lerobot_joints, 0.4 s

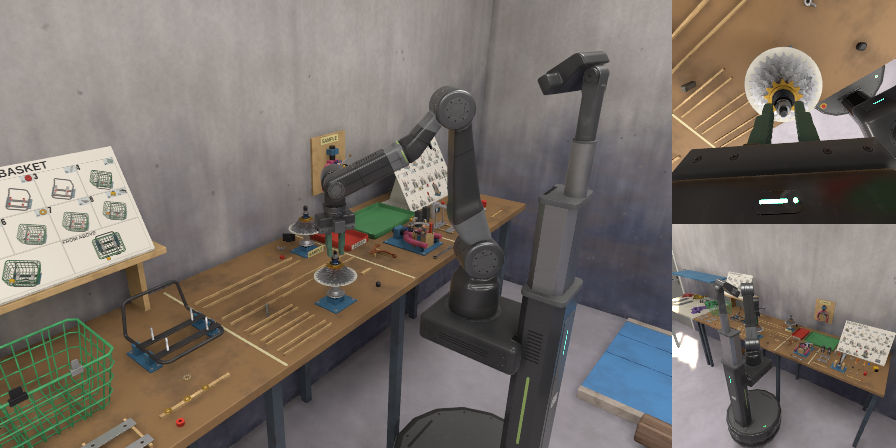R joints -44 21 95 0 64 -106, 400 241 176, 0 0 -100, -49 -87 0, 25. Torso joints 445. Base. Camera -481 1251 812, 61 -70 -38, -76 -65 -1
{"j1.pos": -44.3, "j2.pos": 21.3, "j3.pos": 94.9, "j4.pos": -0.1, "j5.pos": 64.0, "j6.pos": -106.3, "grip.pos": 23, "t1.pos": 444.8, "forward.pos": 0.0, "left.pos": 0.0, "turn_left.pos": 0.0}

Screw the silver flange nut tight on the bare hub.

{"j1.pos": -44.2, "j2.pos": 21.5, "j3.pos": 94.9, "j4.pos": 0.1, "j5.pos": 63.8, "j6.pos": -142.2, "grip.pos": 23, "t1.pos": 444.8, "forward.pos": 0.0, "left.pos": 0.1, "turn_left.pos": 0.0}
